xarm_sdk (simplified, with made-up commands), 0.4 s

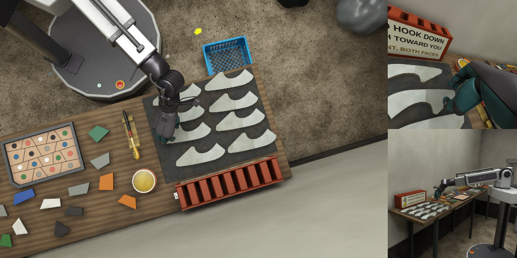R 616 -299 880, 18 -5 -98, 7 -100 6, 28, tips 15 25 122, 21 67 123, 4 68 123, -12 69 119, -28 72 107. Base. Camera 727 -357 2144, -4 8 -100, 90 44 0
arm.set_servo_cartesian([615.7, -298.8, 880.1, 176.3, -10.1, 4.8])
arm.set_gripper_position(255)
arm.move_thumb(15.4, 24.9, 121.5)
arm.move_index(21.1, 67.3, 122.8)
arm.move_middle(4.3, 68.2, 122.8)
arm.move_ring(-12.5, 69.3, 119.4)
arm.move_little(-27.8, 71.9, 107.5)
base.move(0.0, 0.0, 0.0)

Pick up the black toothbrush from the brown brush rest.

arm.set_servo_cartesian([570.1, -316.7, 880.1, 172.3, -6.3, -11.0])
arm.set_gripper_position(261)
arm.move_thumb(15.4, 25.6, 122.1)
arm.move_index(21.2, 68.8, 123.3)
arm.move_middle(3.4, 69.5, 123.2)
arm.move_ring(-12.5, 70.0, 119.4)
arm.move_little(-27.7, 71.9, 107.3)
base.move(-0.1, 0.0, 0.0)
